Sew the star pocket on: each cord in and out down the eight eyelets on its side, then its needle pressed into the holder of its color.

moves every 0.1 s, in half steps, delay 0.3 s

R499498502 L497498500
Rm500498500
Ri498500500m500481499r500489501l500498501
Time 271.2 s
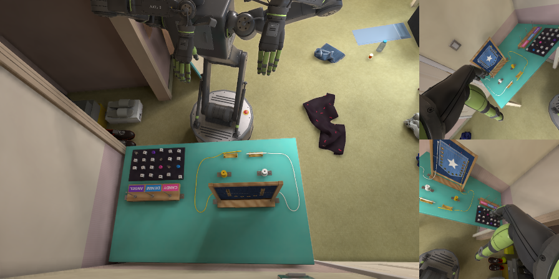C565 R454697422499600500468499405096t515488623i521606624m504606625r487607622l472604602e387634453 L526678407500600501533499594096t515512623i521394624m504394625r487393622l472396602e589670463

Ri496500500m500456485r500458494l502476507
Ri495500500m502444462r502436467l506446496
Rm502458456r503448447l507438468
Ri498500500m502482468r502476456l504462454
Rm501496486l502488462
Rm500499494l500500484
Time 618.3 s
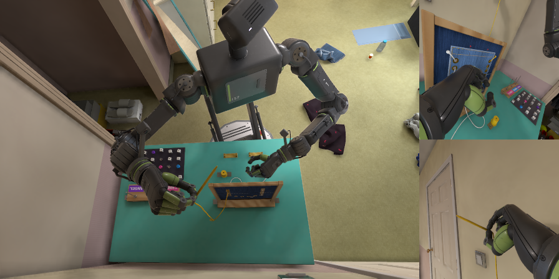C565 R475635278591533477509428431000t517537606i520552607m507545563r490543556l478541551e395696337 L503743329414547519534527590005t518468607i518438608m506457574r490460566l479461560e605747395

R518604498491478513500 L483502493465510490500
R517606497488478513500 L481502492465510490500
R516606499488478513500 L481504492465510490500e487498481
R517606500486476512500 L482504494467508488500
R517604500485476511500e534552497 L483502493467508488500
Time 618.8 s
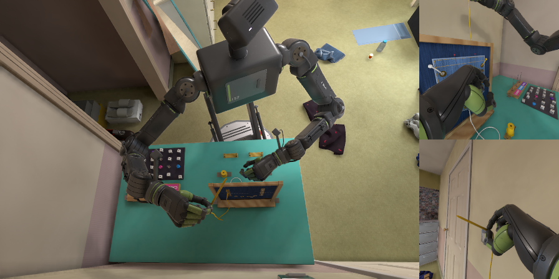C565 R479665277590543492530426441000t517537606i520552607m507545563r490543556l478541551e395711340 L498745326420559508545551573005t518468607i518438608m506457574r490460566l479461560e601748391

R516606502485476511500e534546497 L481504492465510490500
R516606502485476511500e535542496 L481504492465510490500
R516606502485474511500 L481506492465510490500
R515604503483474510500 L481504492465510490500
R515604503484474508500 L483504490467510488500
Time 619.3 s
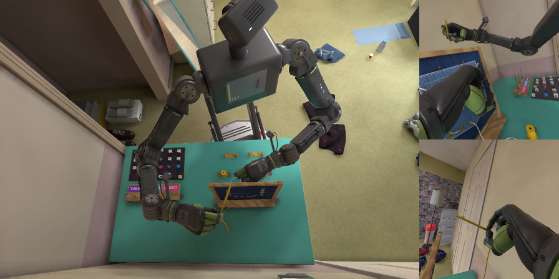C565 R483694276585552505549423460000t517537606i520552607m507545563r490543556l478541551e403727340 L492747323426567494556566550005t518468607i518438608m506457574r490460566l479461560e596748386

R515606503484474508500 L483504490467510488500
R515604503481474509500 L486504492471510492500
R515602503480472508500 L489502495477508494500
R515596503481474506500
R514588505483476507500e540494475 L499498502496500499500
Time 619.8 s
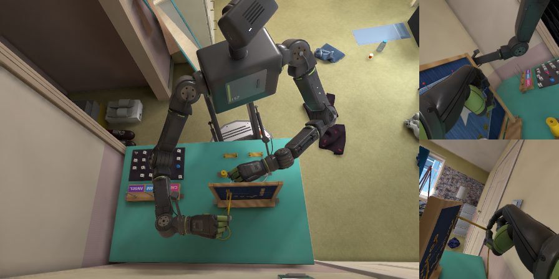C565 R486724276578560516562423485000t517537606i520552607m507545563r490543556l478541551e415736338 L487749319432570479567571522005t518468607i518438608m506457574r490460566l479461560e591749382

R509566504487482505500e531488478
R505542503490488503500
R504520505495494504500
R502504504
hold
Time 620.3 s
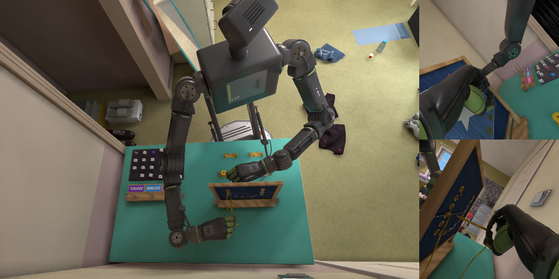C565 R489748276571566523566425511000t517537606i520552607m507545563r490543556l478541551e427736332 L486750318433570474569571514005t518468607i518438608m506457574r490460566l479461560e589749382

R502496501500500500500
hold
hold
Rt503509495
hold
